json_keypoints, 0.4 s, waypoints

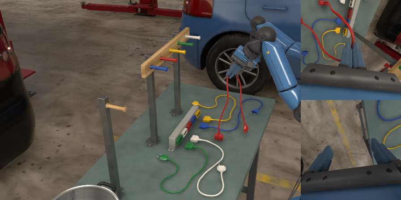R 530 -341 159, 0 0 -100, 0 100 0, 94. L 477 137 312, 58 4 -82, 80 19 57, 5. Base. Camera -31 1432 980, 51 -71 -49, -83 -55 -6
{"right": {"points": [530.4, -340.9, 278.7, 530.3, -397.9, 158.7, 530.3, -283.9, 158.7]}, "left": {"points": [407.3, 131.3, 409.4, 486.6, 139.0, 318.7, 466.6, 134.4, 304.3]}, "base": [0.0, 0.0, 0.000]}

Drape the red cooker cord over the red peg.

{"right": {"points": [530.6, -340.7, 278.7, 530.5, -397.7, 158.7, 530.5, -283.7, 158.6]}, "left": {"points": [443.2, 187.8, 463.7, 533.0, 198.6, 384.3, 518.9, 196.1, 370.4]}}
